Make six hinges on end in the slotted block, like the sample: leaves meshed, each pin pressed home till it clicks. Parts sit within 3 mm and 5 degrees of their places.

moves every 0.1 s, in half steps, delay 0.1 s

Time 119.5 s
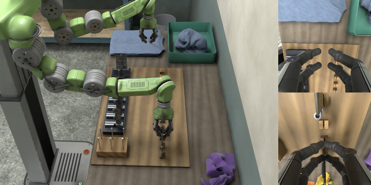C543 R526813524499597474600500495000t518492647i518505647m482507647r482493647e449755546 L512788677501600507600500496014t519515647i518485647m482485647r482515646e438747659

R488406511500492500500
R474416529499478502500
R458442552499462502500
R445470573500446500500
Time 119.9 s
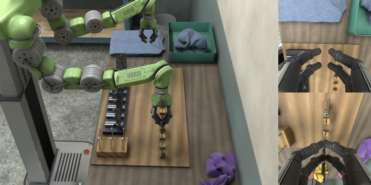C543 R521796530503597474599499511000t518493647i518505646m482507647r482493647e443752549 L511788677501600507600500496014t519515647i518485647m482485647r482515646e438747659

R437492585499438502500
R433496590499436502500
R434496588499434502500
R434498588499434502500
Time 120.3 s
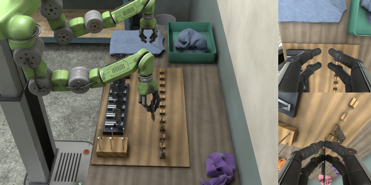C543 R510795546514596477587499549000t518493647i518505646m482507647r482493647e430759554 L511788678501600506600500496014t519515647i518485647m482485647r482515646e438747659

R434498588501434503500e438532518
R435498586501436503500e445530514 Le503494499
R437498587499436502500
R436496589499434502500
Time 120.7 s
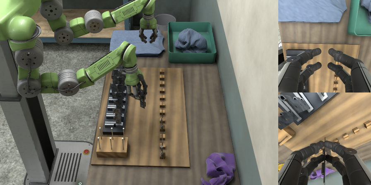C543 R497794565523596486554500584000t518493647i518505646m482507647r482493647e416766558 L511788677501600507600500496014t519515647i518485647m482485647r482515646e438747659

R431498585501436503500
R423498576501442503500
R412500558501456503500
R399500535501474503500
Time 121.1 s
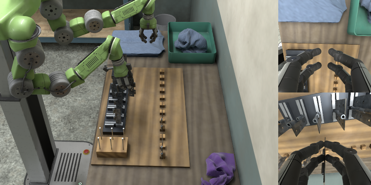C543 R482793583526596496513500599000t518493647i518505646m482507647r482493647e404769559 L511788678501600506600500496014t519515647i518485647m482485647r482515646e438746659

R390504515502488501500t500502499
R390508503e418508461
R413526489499498502500
R451552476
